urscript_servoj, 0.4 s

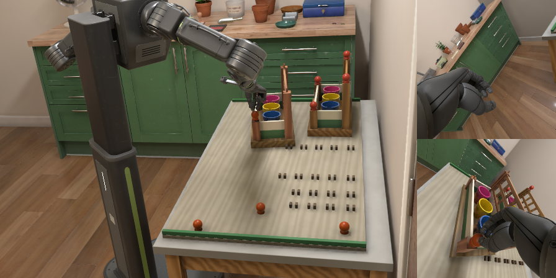R joints 46 69 -89 127 18 -45 62, 390 -203 173, 0 1 -100, 93 38 0, 6, tips 13 31 103, 19 50 105, 5 49 105, -8 34 55, -17 33 50. L joints -52 26 53 132 45 -65 12, 241 495 248, -1 3 -100, -90 -43 -1, 16, tips 12 -25 105, 20 -53 106, 5 -54 105, -8 -34 56, -18 -33 50. Torso joints 865. Base. Camera -662 -1671 910, 45 79 -43, 84 -54 -10
servoj([0.8081, 1.1976, -1.5472, 2.2093, 0.3075, -0.7893, 1.0891]) # right
rq_move(238) # right
set_thumb([0.013, 0.031, 0.103]) # right
set_index([0.019, 0.050, 0.105]) # right
set_middle([0.005, 0.049, 0.105]) # right
set_ring([-0.008, 0.034, 0.055]) # right
set_little([-0.017, 0.033, 0.050]) # right
servoj([-0.8992, 0.4573, 0.9310, 2.3061, 0.7796, -1.1298, 0.2113]) # left
rq_move(206) # left
set_thumb([0.012, -0.025, 0.105]) # left
set_index([0.020, -0.053, 0.106]) # left
set_middle([0.005, -0.054, 0.105]) # left
set_ring([-0.008, -0.034, 0.056]) # left
set_little([-0.018, -0.033, 0.050]) # left
set_torso([0.865])
set_base([0.000, 0.000, 0.0000])

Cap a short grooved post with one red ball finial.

servoj([0.8007, 1.1901, -1.5475, 2.2022, 0.2916, -0.7940, 1.0933]) # right
rq_move(255) # right
set_thumb([0.013, 0.029, 0.104]) # right
set_index([0.020, 0.049, 0.105]) # right
set_middle([0.005, 0.051, 0.105]) # right
set_ring([-0.008, 0.035, 0.056]) # right
set_little([-0.018, 0.032, 0.050]) # right
set_middle([0.004, -0.054, 0.105]) # left
set_ring([-0.008, -0.034, 0.055]) # left
set_base([0.000, 0.000, -0.0004])
